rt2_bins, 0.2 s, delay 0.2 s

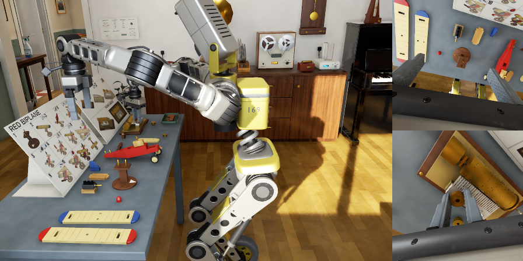R 476 -386 58, 0 0 -100, 78 -63 0, 23. L 511 214 305, 0 0 -100, 0 -100 0, 110. Base. Camera 98 1184 612, 4 -93 -37, -100 -3 -3

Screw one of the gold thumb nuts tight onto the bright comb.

0 128 128 128 128 128 42 227 128 128 128 128 128 128 0 128 128 128
